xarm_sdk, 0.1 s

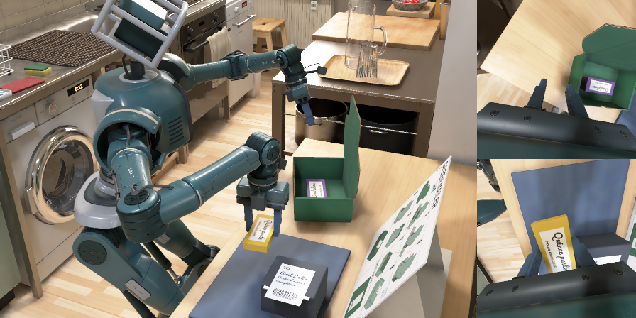R 371 -328 924, 0 0 -100, 97 -24 0, 54. L 504 207 960, 34 -17 -92, -1 -98 18, 36. Base. Camera 403 -1393 1682, -7 88 -47, 100 7 -2
right.set_servo_cartesian([370.6, -328.1, 924.3, 179.7, 0.2, 76.2])
right.set_gripper_position(419)
left.set_servo_cartesian([503.6, 207.5, 959.5, 169.1, -19.8, 3.3])
left.set_gripper_position(278)
base.move(0.0, 0.0, 0.0)

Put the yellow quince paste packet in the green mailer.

right.set_servo_cartesian([397.5, -281.1, 938.6, 180.0, 0.4, 78.5])
right.set_gripper_position(336)
left.set_servo_cartesian([503.7, 207.4, 959.4, 169.1, -19.7, 3.3])
base.move(0.0, 0.1, 0.0)
